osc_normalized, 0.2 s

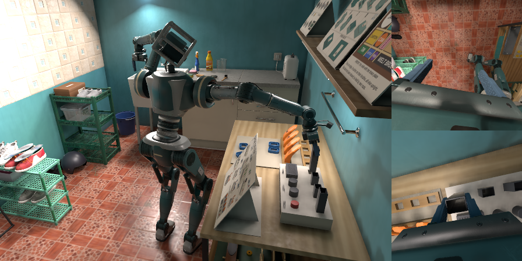R 51 -824 187, 9 -33 -94, -97 -26 0, 39. L 314 474 412, 0 0 -100, 0 -100 0, 110. Base. Camera -1259 -900 870, 78 45 -43, 49 -87 -3

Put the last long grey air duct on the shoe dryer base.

[0.000, 0.003, -0.017, 0.000, 0.000, 0.000, 1.00, 0.000, 0.000, 0.000, 0.000, 0.000, 0.000, -1.00, 0.000, 0.000, 0.000]
